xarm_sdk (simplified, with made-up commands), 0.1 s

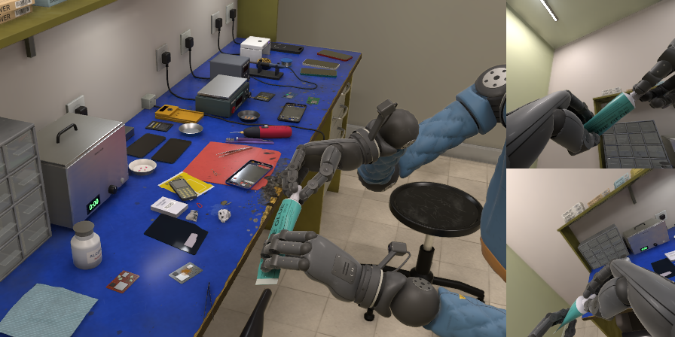R 670 -95 1108, 73 56 -39, 59 -81 -6, 2, tips 13 38 124, 24 54 124, 6 59 125, -13 51 121. L 748 -23 1049, 53 -77 -36, -58 -3 -81, 8, tips 16 -34 124, 25 -60 125, 6 -57 125, -13 -53 121. Camera 1112 643 1616, -38 -79 -48, -91 41 3
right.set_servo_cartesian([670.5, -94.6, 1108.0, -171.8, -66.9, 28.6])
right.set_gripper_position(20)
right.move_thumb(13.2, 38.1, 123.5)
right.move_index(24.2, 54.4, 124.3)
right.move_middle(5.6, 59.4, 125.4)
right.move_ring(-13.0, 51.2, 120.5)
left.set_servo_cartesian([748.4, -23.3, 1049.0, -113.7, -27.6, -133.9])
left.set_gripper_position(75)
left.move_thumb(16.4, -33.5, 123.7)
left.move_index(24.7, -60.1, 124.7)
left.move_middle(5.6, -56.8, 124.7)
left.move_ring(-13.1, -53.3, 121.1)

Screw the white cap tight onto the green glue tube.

right.set_servo_cartesian([670.6, -94.4, 1108.0, -171.4, -66.8, 28.3])
right.set_gripper_position(34)
right.move_thumb(13.9, 38.0, 123.3)
right.move_index(24.2, 56.4, 124.3)
right.move_middle(5.6, 60.9, 125.3)
right.move_ring(-13.0, 53.7, 120.5)
left.set_servo_cartesian([748.4, -23.8, 1049.0, -113.6, -27.6, -133.8])
left.set_gripper_position(0)
left.move_thumb(17.8, -43.2, 120.8)
left.move_index(24.7, -55.1, 123.0)
left.move_middle(5.6, -53.4, 122.8)
left.move_ring(-13.1, -50.2, 119.9)
